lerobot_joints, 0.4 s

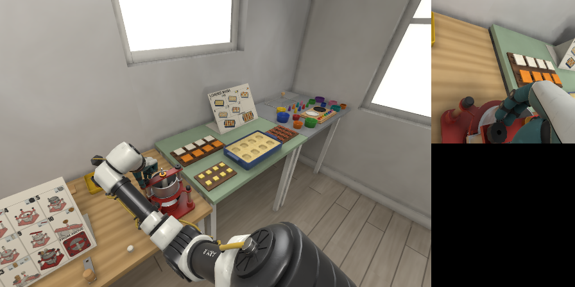R joints 34 10 86 -21 -97 47, 546 -387 218, -1 0 -100, 53 -85 -1, 35, tips 15 22 124, 24 72 125, 6 71 125, -9 40 60, -21 39 54. Torso joints 445. Base. Camera 38 -79 747, 43 -71 -56, -86 -52 0
{"j1.pos": 34.0, "j2.pos": 10.5, "j3.pos": 85.5, "j4.pos": -20.7, "j5.pos": -96.7, "j6.pos": 47.2, "grip.pos": 36, "thumb_x.pos": 15.1, "thumb_y.pos": 21.7, "thumb_z.pos": 124.5, "index_x.pos": 23.6, "index_y.pos": 71.5, "index_z.pos": 125.2, "middle_x.pos": 6.0, "middle_y.pos": 71.1, "middle_z.pos": 125.3, "ring_x.pos": -9.4, "ring_y.pos": 39.6, "ring_z.pos": 60.2, "little_x.pos": -21.3, "little_y.pos": 39.0, "little_z.pos": 54.4, "t1.pos": 444.7, "forward.pos": 0.0, "left.pos": 0.0, "turn_left.pos": 0.0}

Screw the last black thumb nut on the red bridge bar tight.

{"j1.pos": 27.2, "j2.pos": 26.4, "j3.pos": 96.6, "j4.pos": 22.6, "j5.pos": -86.4, "j6.pos": 7.4, "grip.pos": 35, "thumb_x.pos": 15.1, "thumb_y.pos": 22.7, "thumb_z.pos": 124.5, "index_x.pos": 23.4, "index_y.pos": 71.1, "index_z.pos": 125.1, "middle_x.pos": 6.0, "middle_y.pos": 70.6, "middle_z.pos": 125.3, "ring_x.pos": -9.4, "ring_y.pos": 39.9, "ring_z.pos": 64.3, "little_x.pos": -21.2, "little_y.pos": 38.8, "little_z.pos": 59.3, "t1.pos": 444.7, "forward.pos": 0.2, "left.pos": 0.1, "turn_left.pos": 0.0}
